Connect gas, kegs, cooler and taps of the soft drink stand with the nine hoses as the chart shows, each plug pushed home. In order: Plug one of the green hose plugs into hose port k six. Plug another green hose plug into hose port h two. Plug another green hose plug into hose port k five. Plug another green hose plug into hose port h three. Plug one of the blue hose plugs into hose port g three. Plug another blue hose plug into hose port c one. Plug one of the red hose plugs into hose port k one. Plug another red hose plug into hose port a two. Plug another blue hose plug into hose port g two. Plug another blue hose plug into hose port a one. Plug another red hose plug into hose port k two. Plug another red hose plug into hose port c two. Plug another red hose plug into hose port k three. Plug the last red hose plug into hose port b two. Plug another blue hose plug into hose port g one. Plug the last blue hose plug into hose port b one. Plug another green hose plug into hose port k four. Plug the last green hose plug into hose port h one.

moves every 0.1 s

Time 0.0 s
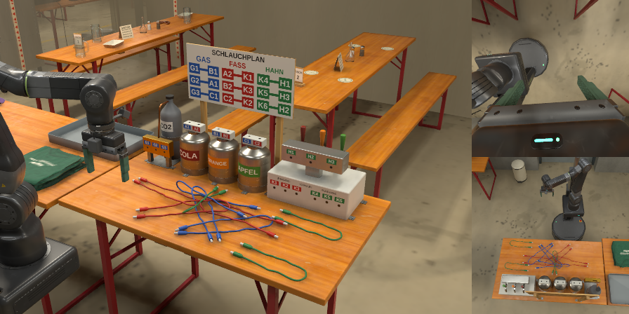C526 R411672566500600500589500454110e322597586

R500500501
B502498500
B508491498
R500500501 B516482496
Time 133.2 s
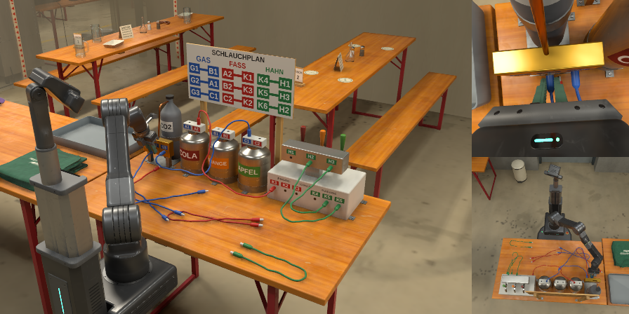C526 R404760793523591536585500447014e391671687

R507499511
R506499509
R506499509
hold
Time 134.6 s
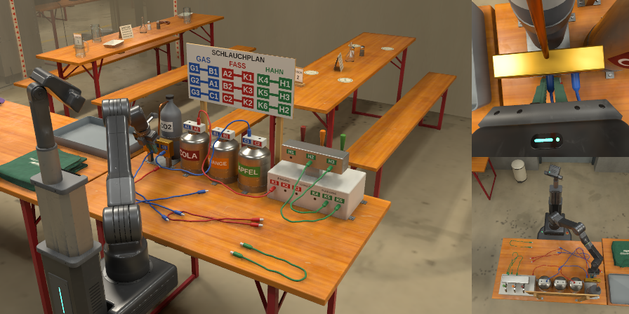C526 R405760793522591535585500448014e392671687

hold
hold
hold
hold
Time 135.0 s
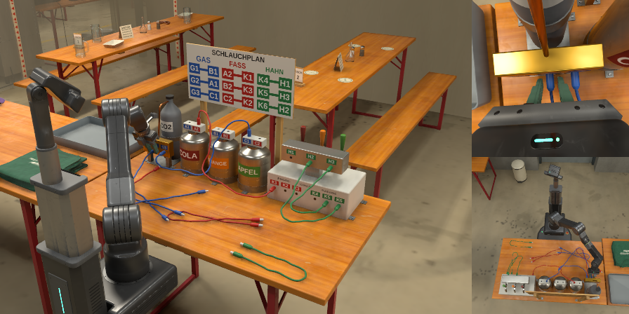C526 R404760793522591535585500447029e392671687

hold
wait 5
R497487493500500500505
R493475485
R488469471
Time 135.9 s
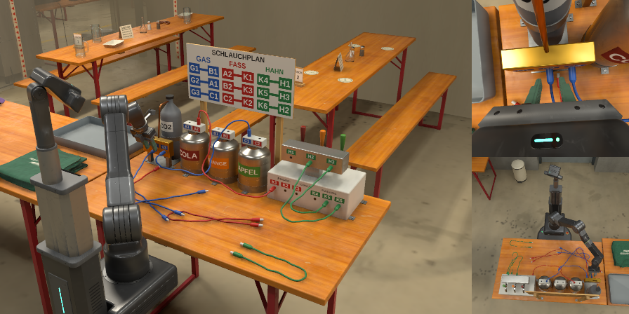C526 R402753789522591535585500447034e391667684

R486472457
R490472447
R495473441
R504474439500503500500
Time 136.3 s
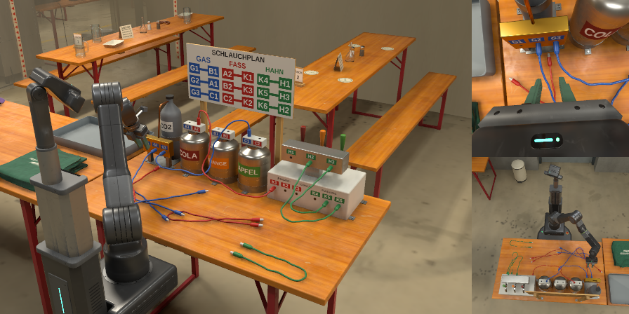C526 R398742766522591536585500447034e391649666

R512474439500506500500
R521475440499509500500
R529477442499510500500
R537480445500512500500
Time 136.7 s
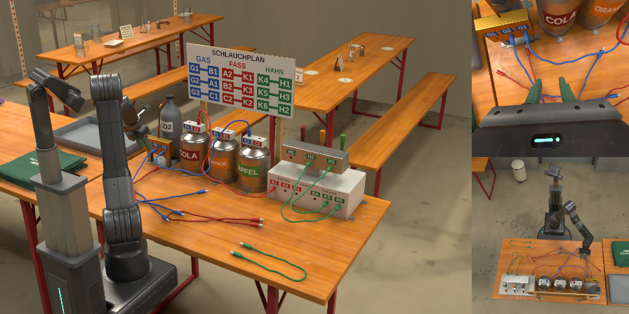C526 R408732741527591533578500437034e396635645

R543483448500513500500
R550488453499513500500
R555495458499513500500
R559506465499513500500
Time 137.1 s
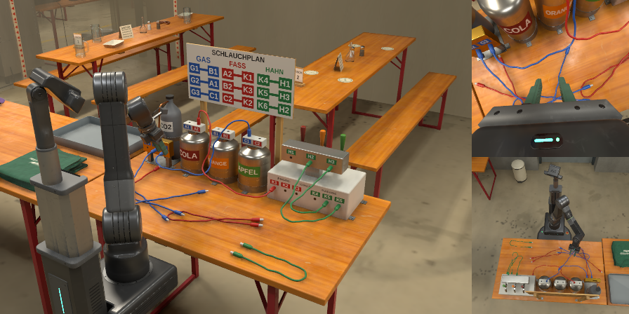C526 R429728722532591527565501424034e404629628

R560516473500513499500
R557529485500513499500
R551541494500512499500
R541549503500511499500
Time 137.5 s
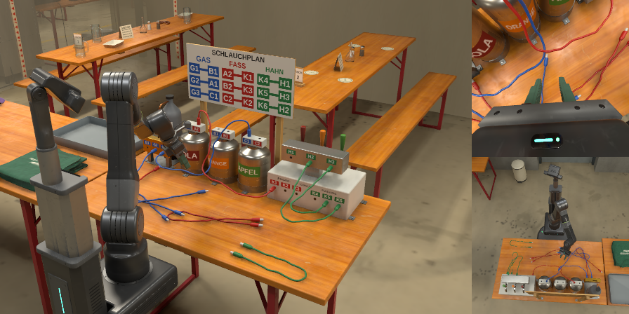C526 R449739716536591522552500415034e410630633

R530551508500509499500
R519544510500506500500
R512533509500504500500
R506518505
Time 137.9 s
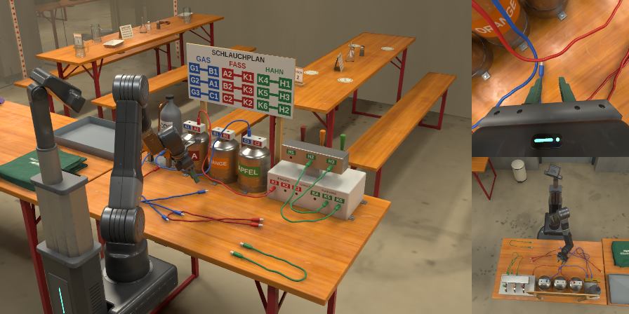C526 R458759720538591518543500410034e415638650

hold
hold
hold
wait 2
R500500500
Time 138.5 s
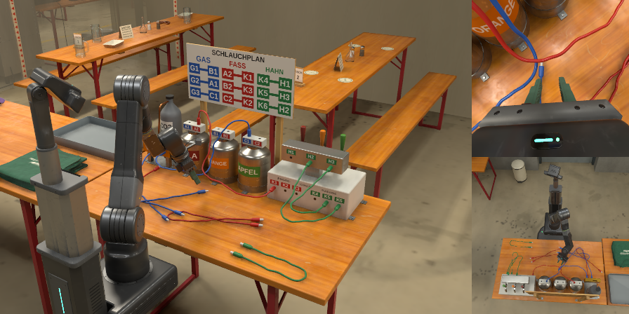C526 R458759720538591518543500410034e415639652

hold
hold
hold
R496507496500502500494
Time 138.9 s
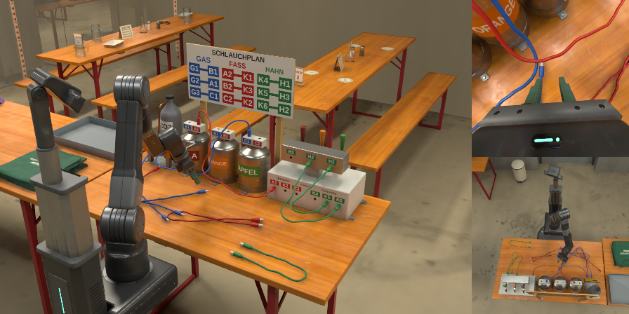C526 R458760721538591518542500409034e415639652

R493516494500504500500
R493526495500506500500
R496531499501508500500
R505524511501507500500
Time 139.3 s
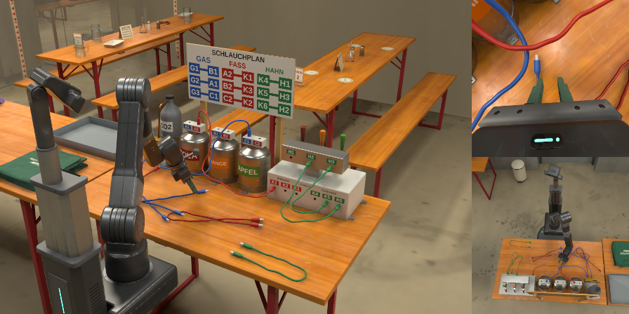C526 R456770719540591515535500406028e415643659

R513512523
R516507525
R513506520
R507508511
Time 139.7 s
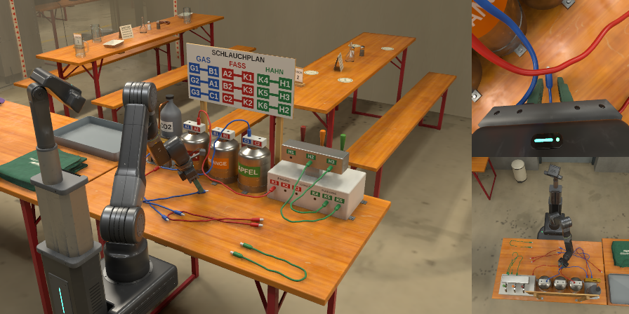C526 R462775730540591514532500405028e418650668

R502510504
R500509500
R500505499
hold
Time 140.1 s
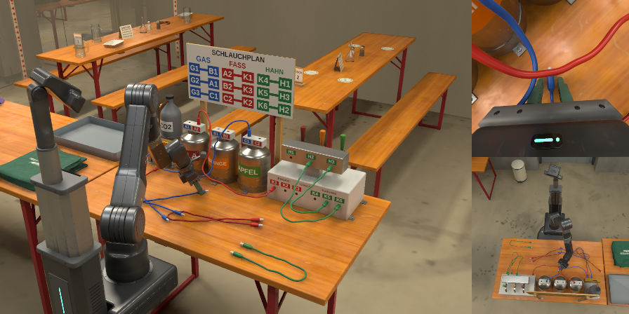C526 R462778730540590514532500405028e419652671

hold
hold
R500500499500500500472
hold
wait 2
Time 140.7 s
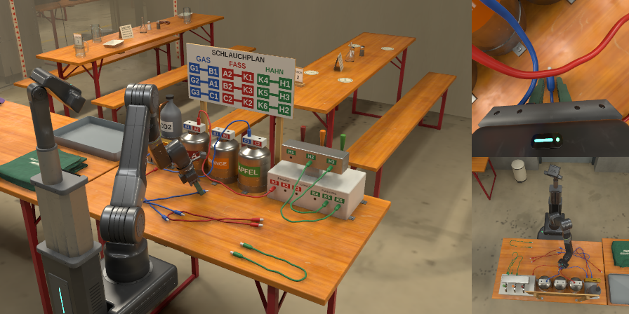C526 R462778730540590514532500405015e419652671

hold
hold
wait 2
R498491495
R494483489
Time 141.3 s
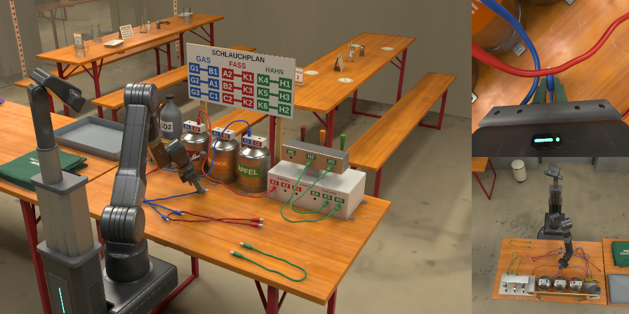C526 R462776729540590514532500405014e419651670

R486482475
R478484464500501500500
R477472462502504502500
R480456467505507505500
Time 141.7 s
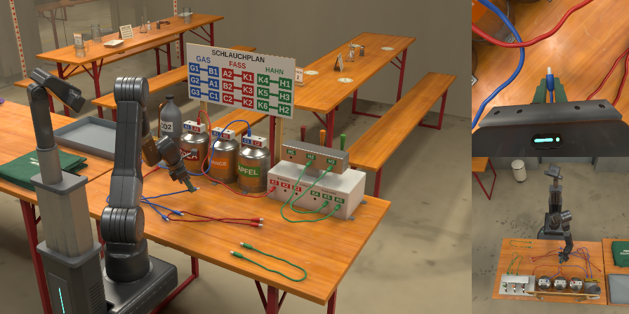C526 R453766715539591515529503404014e414642657

R482449470509513509500
R481450472513518512500
R483451477515521514500
R486450482516521515500
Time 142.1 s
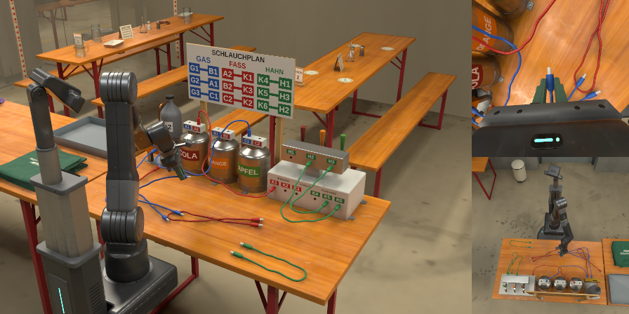C526 R446747706530593523505522403014e410629629

R489450491517521516500
R492449500517522517500
R496451513517522518500
R499455523518521519500
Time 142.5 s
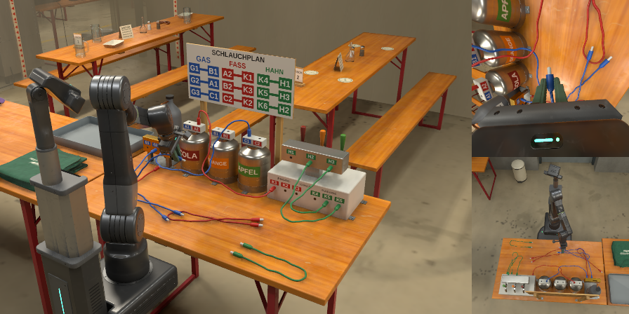C526 R443724707516590541463544418014e409626608

R501462533518520520500
R503468540518519520500
R504474546518519521500
R504478548518518521500
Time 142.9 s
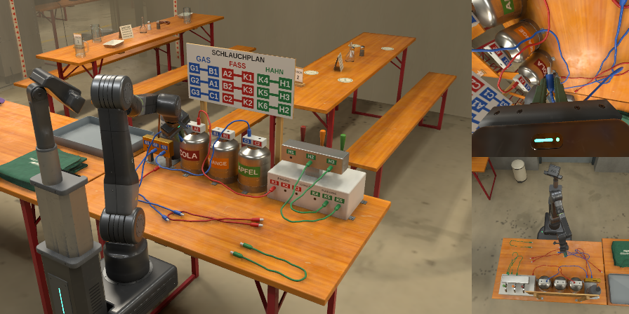C526 R444711725505579561429545446014e410626609

R505481550517517521500
R504484551517516522500
R504487553517515522500
R504489554517514522500
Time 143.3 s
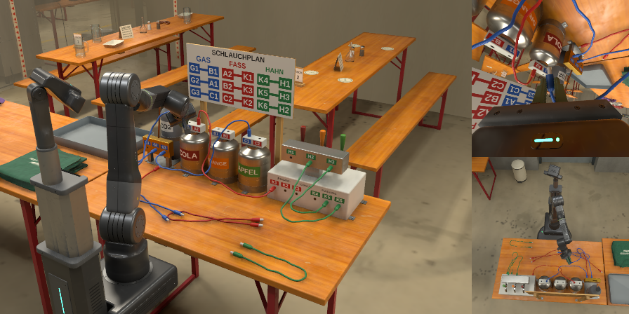C526 R446705747498563578407528475014e413628622

R503492555516512521500
R503494556515511520500
R502497559513509518500
R501500561510507514500
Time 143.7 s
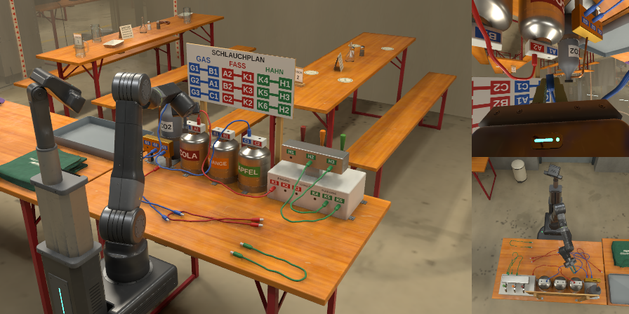C526 R448703772496545589400504493014e418633639

R500506558506504508500
R498511550
R498513535
R499513520
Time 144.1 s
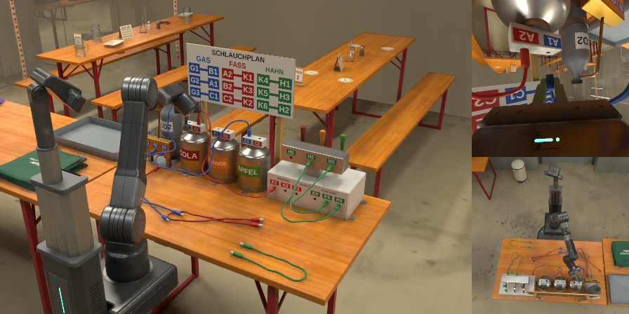C526 R448707791496542591400500496014e420642657

R499508508
hold
hold
hold
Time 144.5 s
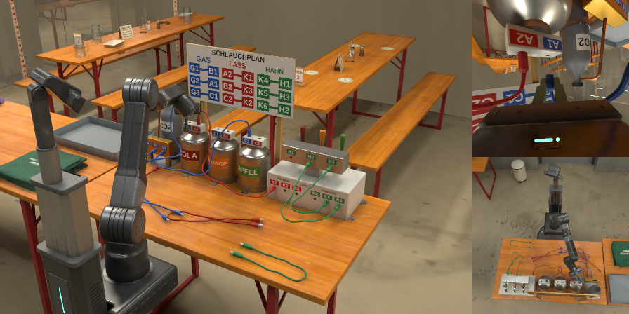C526 R447709792496542591400500496014e420644659

hold
hold
hold
R500504498
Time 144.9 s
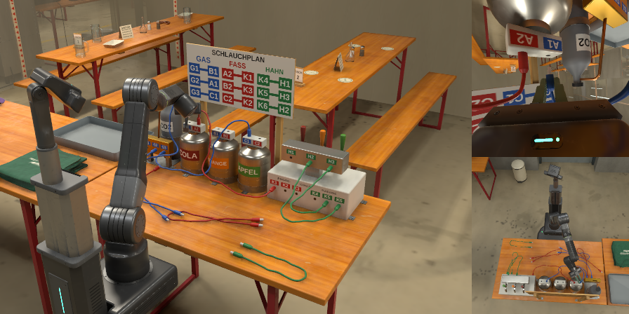C526 R447709792496542591400500496014e420644659

R500509498
R500511498
R500510499
R500509499
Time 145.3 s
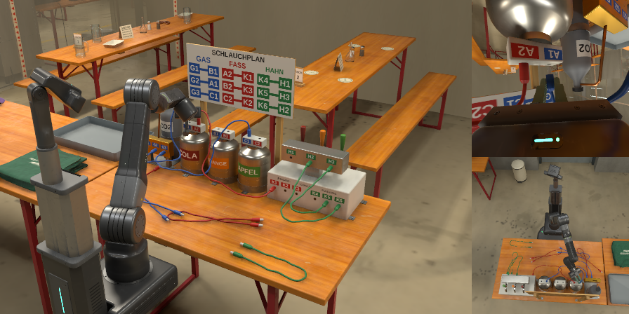C526 R447714792496542591400500496014e421645660

R500507499499500500500
R500506498
R500505499499500500500
R500506499
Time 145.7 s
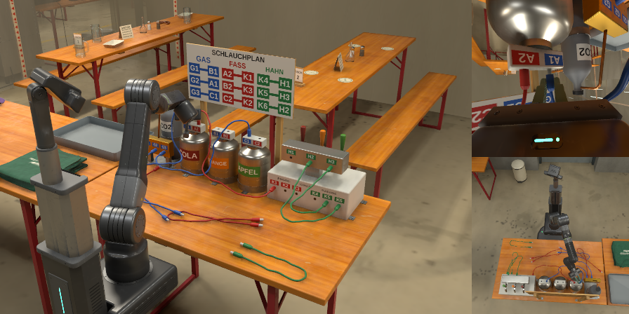C526 R447716792496542590400500496014e421645662

R500506499
hold
hold
hold
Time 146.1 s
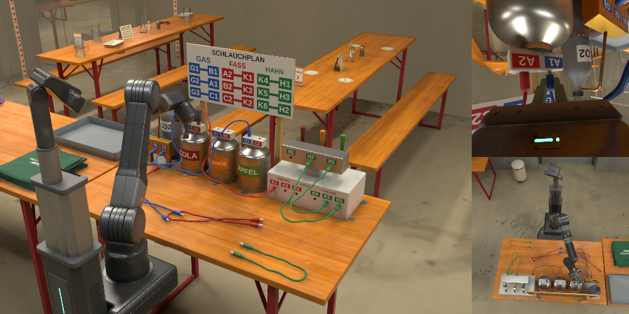C526 R447717792496543590400500496014e422646662

hold
R500505499499500500500
R500508499
R500510499498500500500
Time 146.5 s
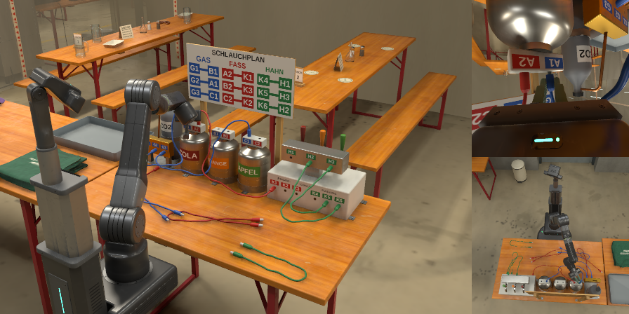C526 R447718792496542591400501496014e422646662

R500513499
R500515499
R500516499
hold
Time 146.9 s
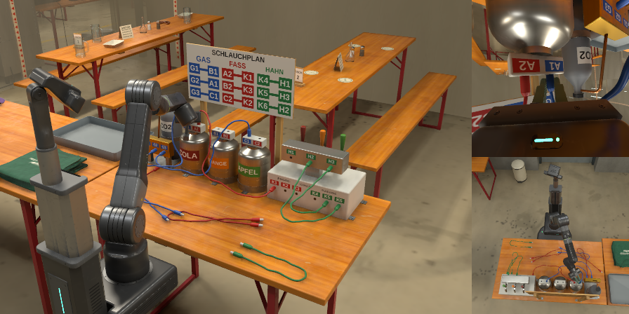C526 R447719792497542591400500496014e422646663

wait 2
R500512499
R500510499
R500505499498499500500
R500501498499499500500
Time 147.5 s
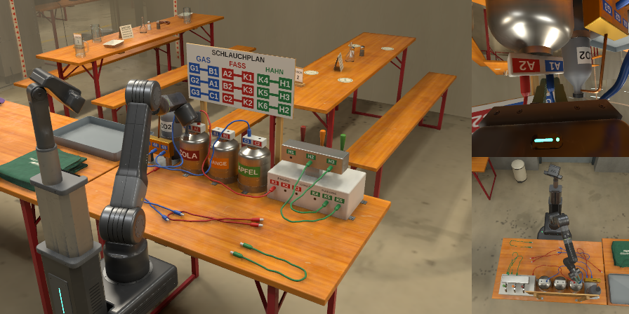C526 R447719792496542591400500496014e422646663

R500498498500500500500
R500497498
hold
hold
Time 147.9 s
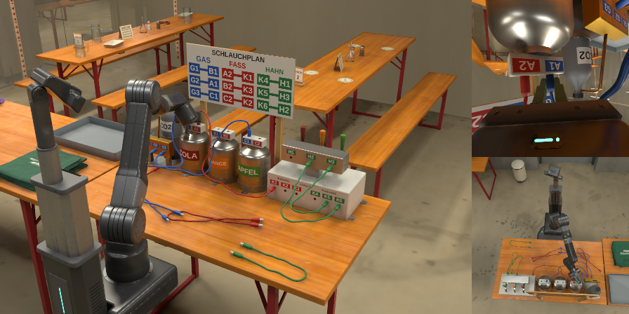C526 R447719792496542591400500496014e422646662

R500497498501500500515
hold
hold
hold
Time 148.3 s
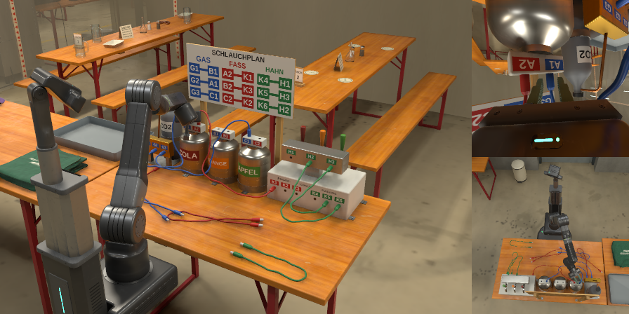C526 R447718792496542591400500496029e422646662

hold
hold
hold
hold
R501494487500500500504
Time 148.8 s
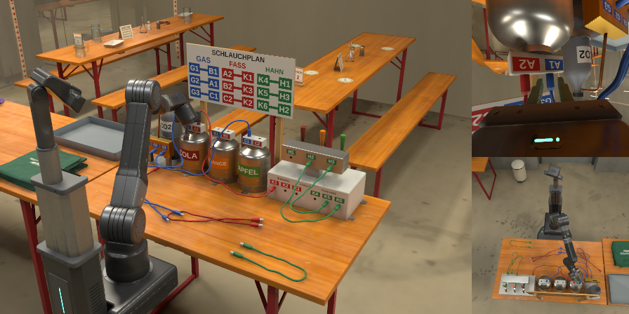C526 R447718792496542591400500496029e422646662

R501487472
R501480456
R499479447499499500500
R493482440496495500500
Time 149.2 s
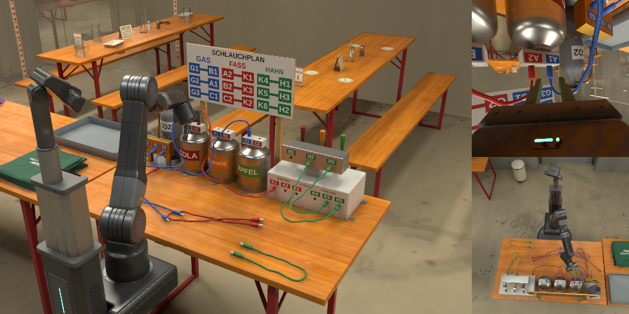C526 R447711776496542591400500495033e421637648

R487486436493491500500
R484490436490486499500
R483493437487483497500
R488497437484481496500
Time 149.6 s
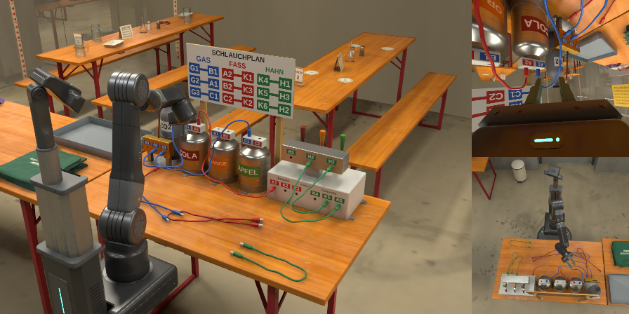C526 R442707753483551584402500480033e417629627

R495500437484480495500
R506505440484479493500
R515508442484478492500
R523512445484477490500
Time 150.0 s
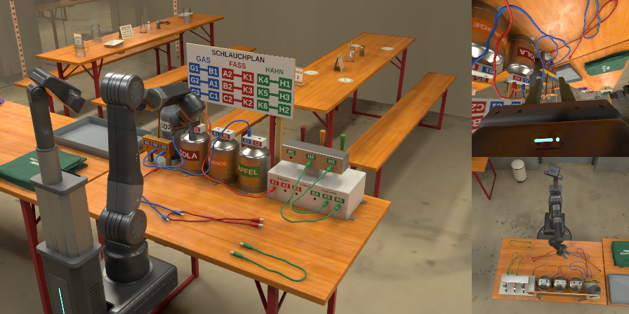C526 R442708724465572560414501449033e416627617

R529514448484476489500
R534517451485476487500
R538518454486476486500
R540519457487475484500
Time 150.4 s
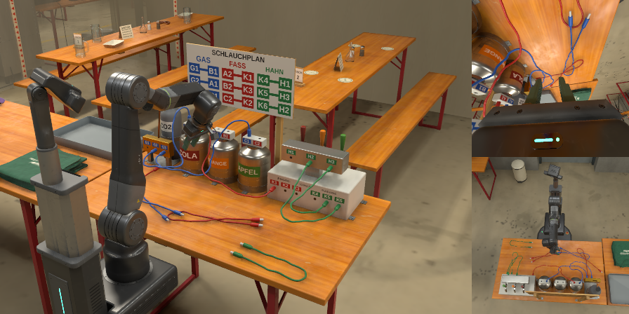C526 R455715703464588531436501423033e419628619

R542520460488476483500
R544522463490476483500
R546524466492476482500
R547527469493476481500
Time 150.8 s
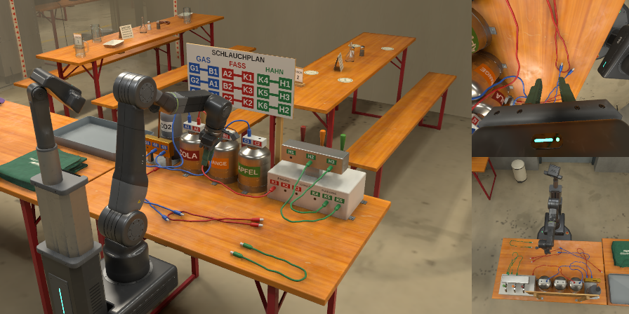C526 R473724687480598508467501405033e424629623

R548529473495477481500
R549531478497477481500
R550534483498477481500
R550537489500479482500
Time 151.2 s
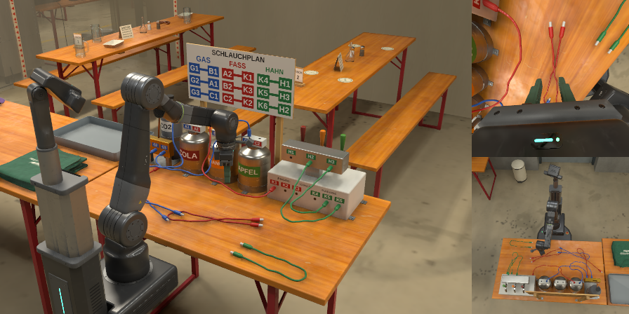C526 R494737677505600501501501400033e429631627

R549539494501480483500
R546539496502482484500
R543536498503484486500
R536530498503488490500
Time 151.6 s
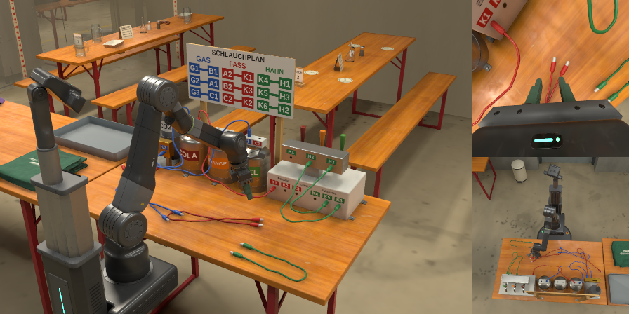C526 R513753675525597507527500404033e440636634

R527523498502492493500
R515512499501496496500
R505504500
hold
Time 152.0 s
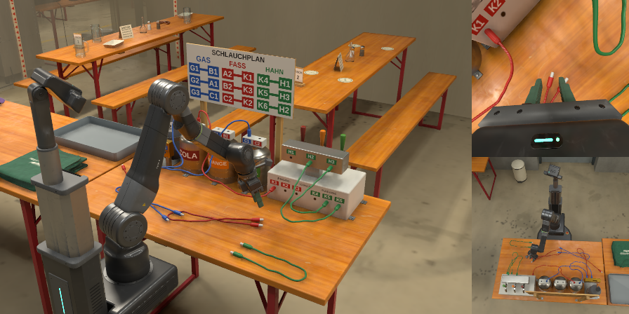C526 R521760674530595511534500406033e446639636

hold
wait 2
R499499500
R498499500
hold
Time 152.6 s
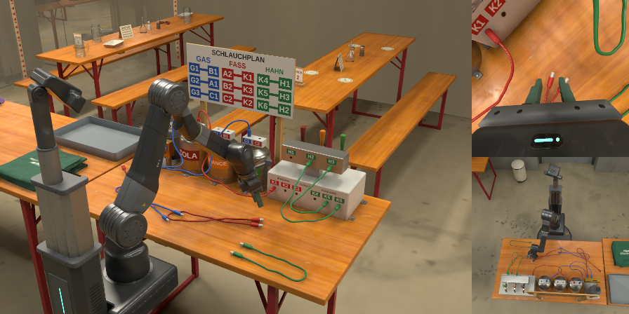C526 R521760675530595511534500406033e446639636

hold
hold
R497505500500502500497
R495510500500505500500
R495513501500510500500
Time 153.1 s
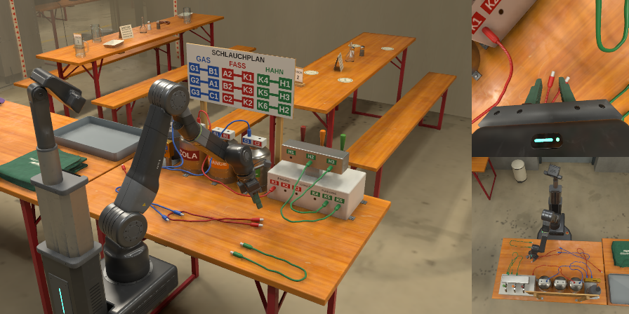C526 R520761675530595510532500405033e447640638

R495514500500514499500
R495516499500517499500
R495518499501518500500
R497520499501514500500
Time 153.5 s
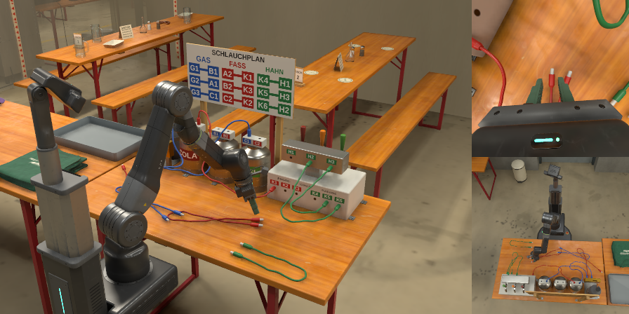C526 R518769675532595502507500400030e449643643

R498521499500509500500
R498518499
R499513500
R499508499
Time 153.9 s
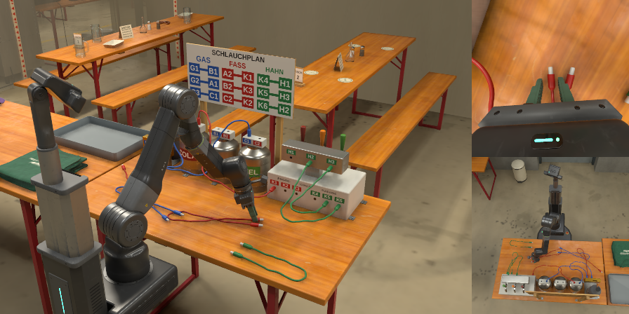C526 R517777675532595500499500400030e453647647

R499505499
hold
hold
R500499500
